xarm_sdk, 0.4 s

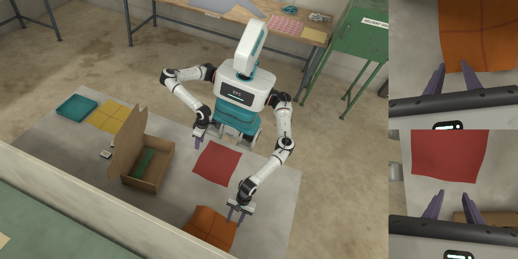R 432 -69 158, 0 0 -100, 100 7 0, 48. L 698 289 46, 27 3 -96, 10 -99 0, 43. Base. Camera 1275 281 1327, -59 -28 -75, -49 87 7
right.set_servo_cartesian([432.1, -69.4, 157.8, -179.9, 0.3, 93.9])
right.set_gripper_position(320)
left.set_servo_cartesian([697.8, 289.4, 45.8, -179.8, -16.1, 5.9])
left.set_gripper_position(286)
base.move(0.0, 0.0, 0.0)

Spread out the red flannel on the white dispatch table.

left.set_servo_cartesian([704.4, 287.6, 30.4, -180.0, -17.0, 4.0])
